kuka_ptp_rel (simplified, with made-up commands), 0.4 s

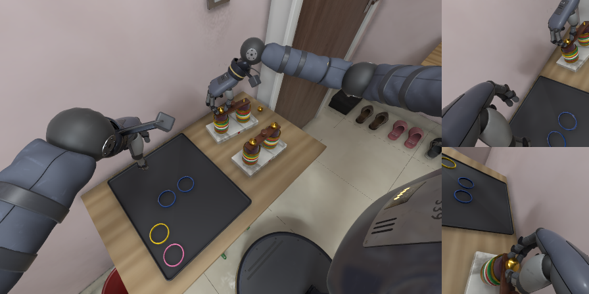R joints 54 28 -51 77 70 -66 -27, 622 -112 132, 0 -1 -100, 51 86 -1, 17, tips 15 31 124, 24 62 126, 6 62 124, -10 40 59, -21 40 53. L joints 92 59 -93 114 70 -57 36, 539 199 253, 0 0 -100, -90 43 0, 64, tips 15 -7 124, 24 -86 126, 6 -86 126, -10 -40 66, -21 -38 59. Torso joints 751. Base. Camera 209 222 645, 45 -35 -82, -65 -76 -3

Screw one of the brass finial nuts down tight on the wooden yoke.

R: PTP_REL {A1 -6.16, A2 -3.11, A3 2.18, A4 12.63, A5 -36.58, A6 -9.00, A7 54.83}
R: GRIP(1.6)
R: SET_middle({middle_x 0.0, middle_y -1.0, middle_z 0.2})
R: SET_ring({ring_x -0.4, ring_y 0.8, ring_z -0.9})
R: SET_little({little_x -0.3, little_y 0.6, little_z -1.3})
L: PTP_REL {A1 0.08, A2 -0.01, A3 0.03, A4 0.07, A5 0.03, A6 -0.10, A7 0.06}
L: GRIP(64.2)
